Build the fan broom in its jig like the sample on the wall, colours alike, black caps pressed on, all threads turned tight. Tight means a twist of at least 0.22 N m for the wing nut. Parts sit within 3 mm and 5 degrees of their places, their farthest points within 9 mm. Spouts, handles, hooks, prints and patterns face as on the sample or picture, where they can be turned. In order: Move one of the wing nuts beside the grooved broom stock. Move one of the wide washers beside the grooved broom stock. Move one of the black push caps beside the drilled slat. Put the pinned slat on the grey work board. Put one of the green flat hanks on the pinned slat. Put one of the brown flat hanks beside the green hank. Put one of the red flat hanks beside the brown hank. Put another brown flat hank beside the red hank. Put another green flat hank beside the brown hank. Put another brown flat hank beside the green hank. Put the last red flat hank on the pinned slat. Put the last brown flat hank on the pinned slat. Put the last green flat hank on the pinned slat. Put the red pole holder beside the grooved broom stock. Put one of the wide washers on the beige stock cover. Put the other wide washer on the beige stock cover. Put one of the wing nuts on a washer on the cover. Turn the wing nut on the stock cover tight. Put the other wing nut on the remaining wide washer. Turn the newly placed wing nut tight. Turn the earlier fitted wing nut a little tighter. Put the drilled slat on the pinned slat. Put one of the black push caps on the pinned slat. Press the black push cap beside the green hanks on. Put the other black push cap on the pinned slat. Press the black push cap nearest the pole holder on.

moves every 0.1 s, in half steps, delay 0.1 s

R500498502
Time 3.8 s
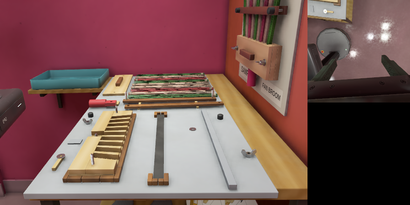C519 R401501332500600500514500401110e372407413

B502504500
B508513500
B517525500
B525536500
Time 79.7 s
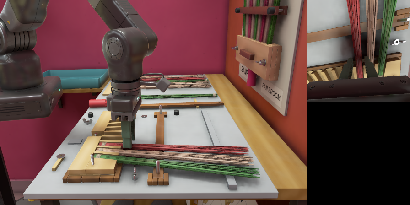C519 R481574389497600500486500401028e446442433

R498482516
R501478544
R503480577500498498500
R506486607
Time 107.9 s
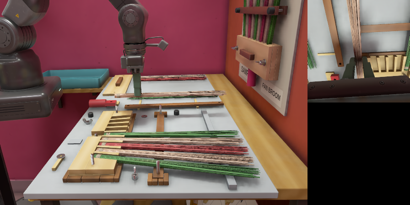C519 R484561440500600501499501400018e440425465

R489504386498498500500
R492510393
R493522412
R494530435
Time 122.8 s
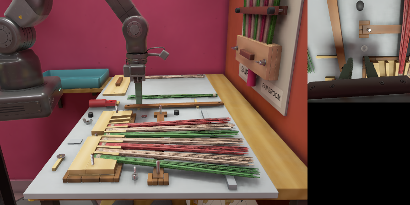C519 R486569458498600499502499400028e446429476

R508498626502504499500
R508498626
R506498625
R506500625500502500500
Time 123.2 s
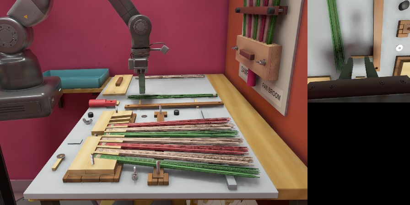C519 R487569485499600499501500400028e445429492

R508500624
R506500623502502499500
R506498623502502499500
R506498623502502499500
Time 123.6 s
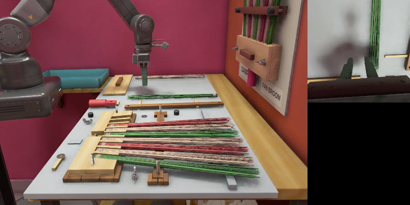C519 R489569512499600499499499400028e442431508

R508500624502502500500
R508500624502504500500
R506498623
R504498623500502498500
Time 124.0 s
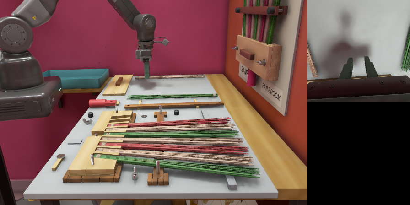C519 R491569538499600500497500400028e440435522

R505500619
R507504613502502499500
R507508597
R503512577
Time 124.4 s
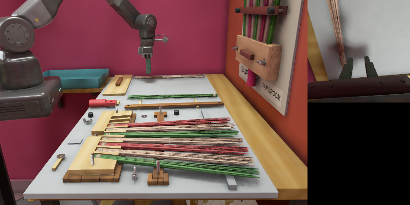C519 R493570563500600500495500400028e438442534

R502518550
R501520529
R500512510500502500500
hold
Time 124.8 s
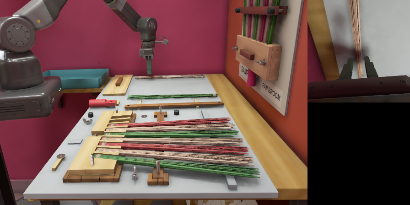C519 R494574571500600500495500400028e439447539

R499498498
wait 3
R499498496
R500498494
hold
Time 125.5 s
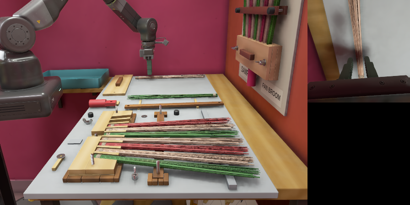C519 R494574570500600500495500400028e439447539

hold
R499498498
hold
R499502498
R499510498
R499518498
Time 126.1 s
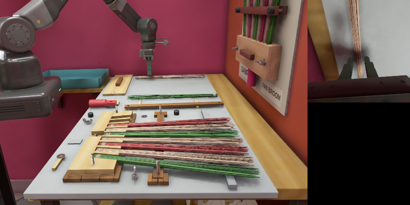C519 R494575570500600500495500400028e439448539

R498518500
R498514500
hold
hold
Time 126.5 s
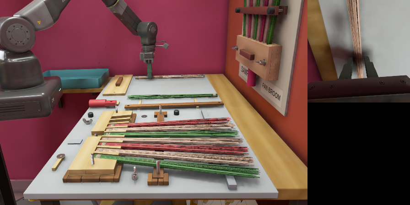C519 R494578570500600500495500400028e440450540

hold
R499498498500500500472
hold
hold
hold
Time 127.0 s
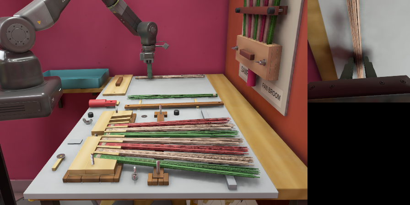C519 R494578570500600500495500400018e440450540

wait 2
R499490498
R499474498
R498452491
R498432477
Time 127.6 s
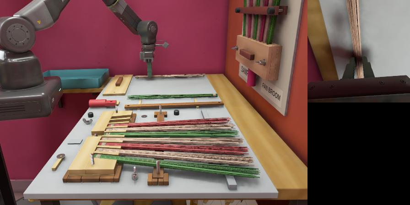C519 R494575570500600500495500400018e439446538

R497434448500498498500
R493458412
R491484386500496500500
R490496376
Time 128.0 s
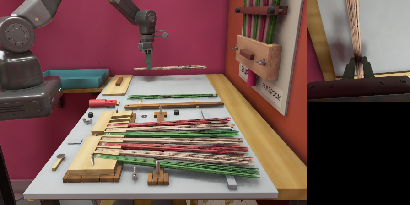C519 R493564556500600500496500400018e436436527

R490498376500496500500
R490498376
R490498376498496500500
R490498376498496500500
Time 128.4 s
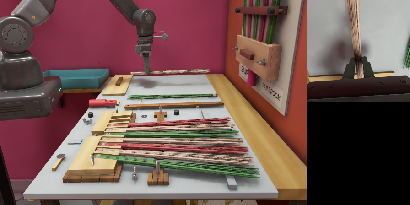C519 R491564530500600501499501400018e438430514

R490498376
R492498376500498500500
R492498376500496500500
R490498376498496500500
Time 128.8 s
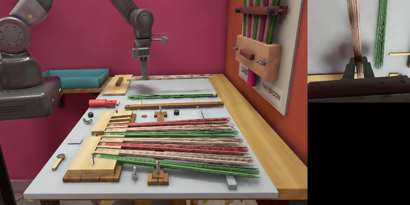C519 R489564504500600501501501400018e440426500

R489500378498496500500
R489500378498496500500
R491498378
R491498378498498500500
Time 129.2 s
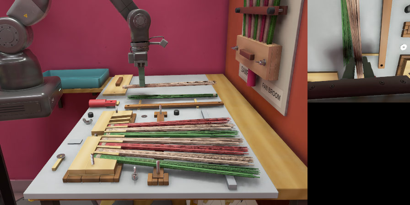C519 R487564477500600500504501400018e441425485

R491498378498496500500
R490498376
R491498378498496500500
R492498383
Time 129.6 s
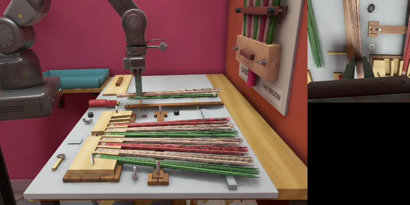C519 R484564451500600500506500400018e442426470

R491502395500498500500
R493510414500498500500
R495520439
R498526467498498500500
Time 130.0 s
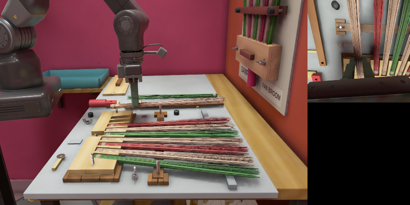C519 R483566430500600501508501400018e444429458

R497522487
R499510498
hold
hold
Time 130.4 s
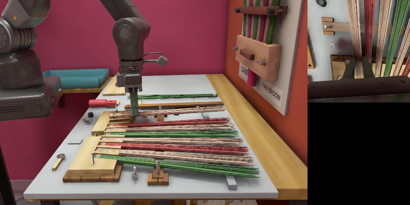C519 R483570427500600500509500400018e446431456

hold
hold
R497498503
R497498505
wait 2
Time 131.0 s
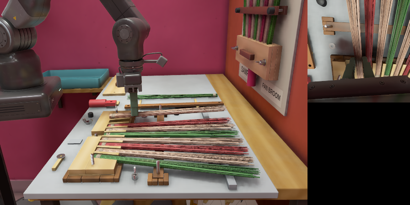C519 R483570427500600500509500400018e446431456

hold
R500504502500500502500
R500510502499500504500
R500512500
R500510500
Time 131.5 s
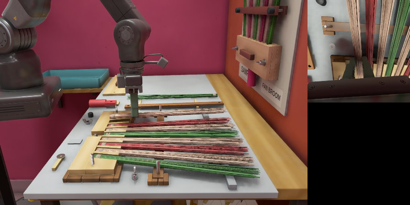C519 R483571428498600500509500400018e448433456

R498510501500500500500
R498510501
hold
hold
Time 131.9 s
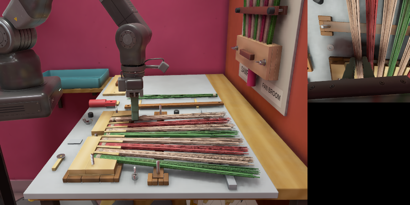C519 R483574427497600500509500400018e449434456

R498498501
hold
R498498501500500500510
R498498501
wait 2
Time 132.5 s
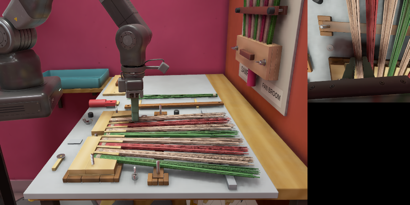C519 R483574427497600500509500400026e449434456

hold
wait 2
R498490501
R501482502500498500500
R511470513500482500500
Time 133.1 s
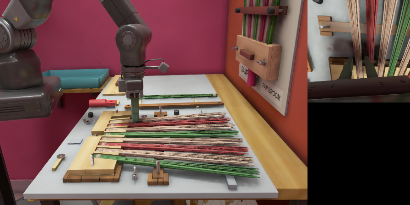C519 R483573427497600500509500400028e448433456

R522466528500464500500
R534472544500444498500
R544482554500430498500
R551492558500422500500
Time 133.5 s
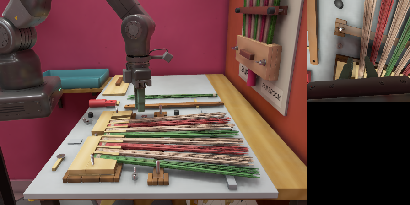C519 R489567434498600499539500408028e447431463

R551496558500420500500
R551498558500420498500
R551498558500422498500
R551500560500422498500
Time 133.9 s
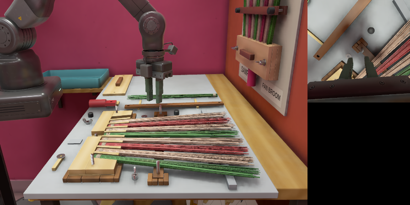C519 R501566446499600498584500446028e451433471

R551500560502422499500
R551498558502420500500
R549498558500420500500
R551498558500420498500
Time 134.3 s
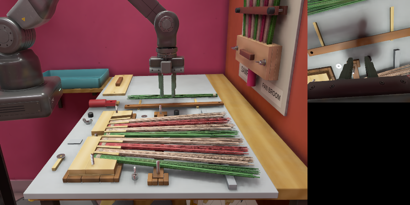C519 R512566459500600499600500501028e456437478

R551498558500422498500
R549498558502422500500
R549498558502420500500
R551498558500420500500
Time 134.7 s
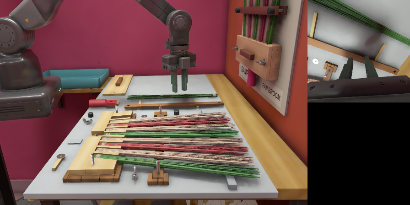C519 R523566471500600499582500557028e460442484

R551500558500422500500
R548502555500424500500
R547506553502426500500
R540516547502436500500
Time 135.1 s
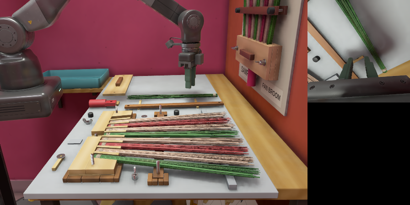C519 R535567483500600499538501592028e465449491

R532526537500450500500
R519530523500468498500
R507526512500484498500
R501516502500494498500
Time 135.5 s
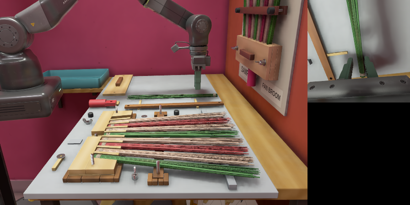C519 R541573490500600500507500600028e469456494

R500504500
hold
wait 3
R499498498
hold
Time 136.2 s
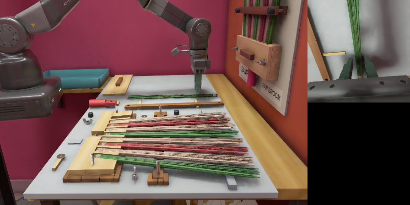C519 R541574491501600500505500600028e469456494

hold
hold
R498508500
R500518500
